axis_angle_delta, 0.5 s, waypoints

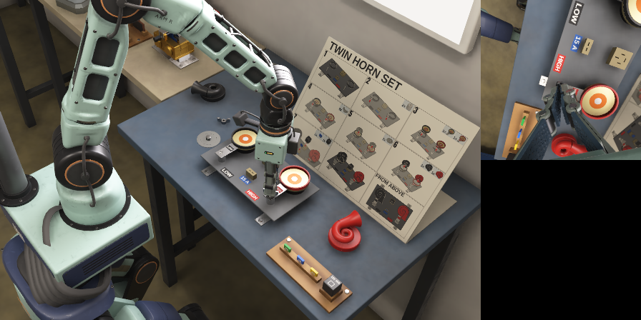R 362 -189 83, -1 0 -100, 83 56 0, 3. Base. Camera -252 -791 1056, 46 52 -72, 76 -65 1

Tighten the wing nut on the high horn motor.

position: 0.0 -0.1 0.0; rotation: 0.00 0.00 -1.00 67.3; gripper: 0.0
base: 0.0 0.0 0.0
